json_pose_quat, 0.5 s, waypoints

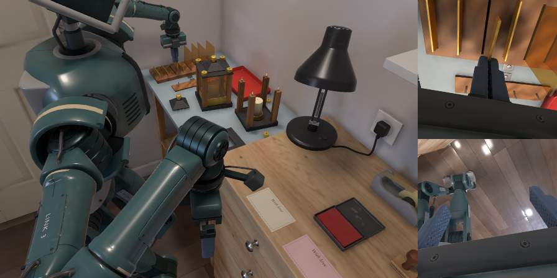R 269 -349 1076, 0 -1 -100, 0 -100 1, 110. L 250 705 870, 1 -1 -100, 97 25 1, 2. Base. Camera 236 -692 1597, 9 74 -67, 99 -13 0
{"right": {"position": [0.269, -0.349, 1.076], "rotation": [0.003, 1.000, 0.001, -0.002], "gripper": 0.110}, "left": {"position": [0.250, 0.705, 0.870], "rotation": [0.008, 0.611, 0.791, 0.002], "gripper": 0.002}, "base": [0.000, 0.000, 0.000]}

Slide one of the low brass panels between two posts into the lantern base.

{"right": {"position": [0.269, -0.349, 1.075]}, "left": {"position": [0.351, 0.586, 0.986], "rotation": [0.009, 0.814, 0.580, 0.001], "gripper": 0.000}}
